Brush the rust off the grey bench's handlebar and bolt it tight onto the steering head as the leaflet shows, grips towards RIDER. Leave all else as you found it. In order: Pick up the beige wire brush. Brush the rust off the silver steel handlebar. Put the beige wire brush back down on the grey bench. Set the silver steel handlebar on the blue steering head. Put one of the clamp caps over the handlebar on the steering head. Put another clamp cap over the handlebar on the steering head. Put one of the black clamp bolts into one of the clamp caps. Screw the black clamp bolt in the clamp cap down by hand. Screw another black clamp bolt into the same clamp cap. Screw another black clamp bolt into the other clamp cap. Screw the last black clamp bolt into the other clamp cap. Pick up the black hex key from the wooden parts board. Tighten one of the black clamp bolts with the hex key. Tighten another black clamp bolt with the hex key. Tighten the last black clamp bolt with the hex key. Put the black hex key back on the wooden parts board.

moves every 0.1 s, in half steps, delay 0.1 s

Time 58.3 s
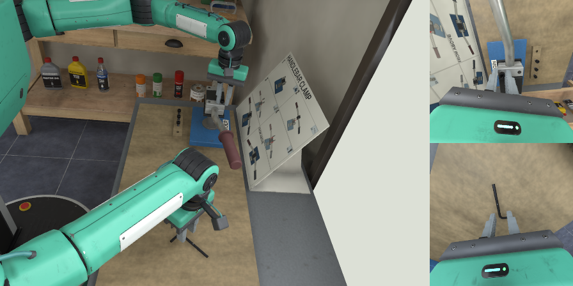C541 R504663354500600500437500422025e440603286 L523637457500600500403500525016e451591517

L481498483
L484496461
L492496461
L507496486
L514498520
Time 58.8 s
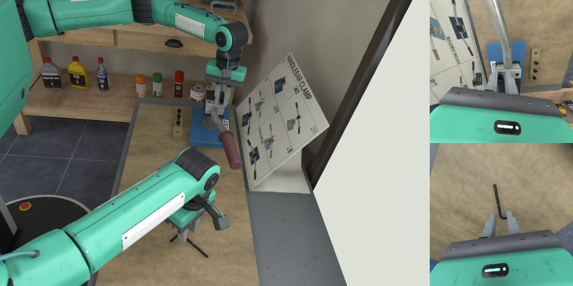C541 R504663354500600500437500422025e440604286 L521637452500600500403500525016e452590515

L511500542
L503500539
L490500518
L481498483
L484496461
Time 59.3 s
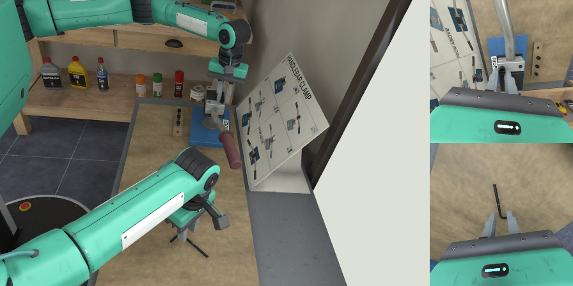C541 R504664354500600500437500422025e440604286 L522638458500600500403500524017e451590518

L492496461
L507496486
L514498520e502498494
L511500542e497494509
L503500541e491500520
